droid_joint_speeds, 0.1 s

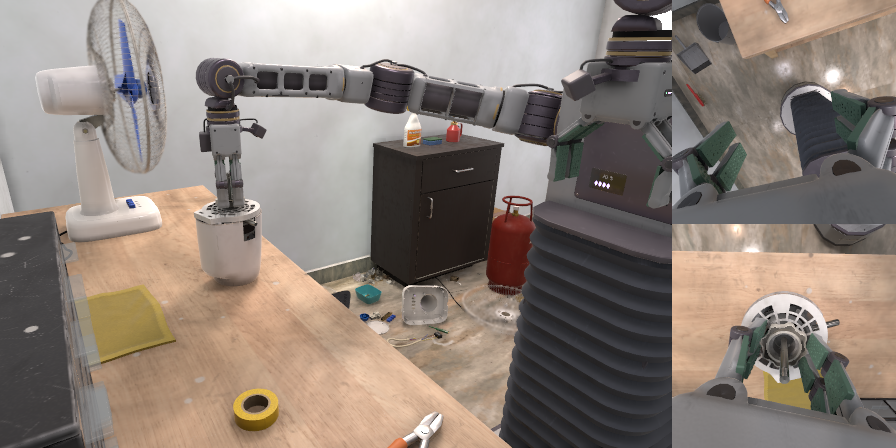R joints 105 44 -103 50 -80 94 -159, 713 -478 195, 0 1 -100, 28 96 1, 55. L joints 120 47 -90 114 -62 101 -110, 436 135 322, 0 0 -100, 0 -100 0, 112. Torso joints 336. Camera 1003 439 490, -48 -80 -36, -86 51 0

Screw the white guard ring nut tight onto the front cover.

[-0.02, 0.00, 0.00, 0.00, 0.00, -0.02, 0.00, 0.57, 0.00, -0.01, 0.00, -0.01, 0.00, 0.00, -0.01, 0.00, 0.000]
